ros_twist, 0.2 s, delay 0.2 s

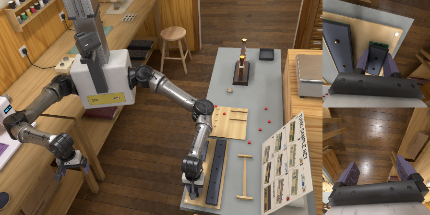R 576 -71 237, 0 0 -100, 0 -100 0, 94. L 582 441 34, 1 3 -100, -27 -96 -3, 39. Base. Camera 1348 426 1243, -74 -8 -66, 1 99 -12

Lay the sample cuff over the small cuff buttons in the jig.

right_twist: {linear: {x: 0.000, y: 0.000, z: 0.000}, angular: {x: 0.00, y: 0.00, z: 0.00}}
right_gripper: {position: 0.094}
left_twist: {linear: {x: 0.000, y: -0.001, z: -0.010}, angular: {x: 0.00, y: 0.00, z: 0.00}}
left_gripper: {position: 0.034}
cmd_vel: {linear: {x: 0.000, y: 0.000}, angular: {z: 0.00}}
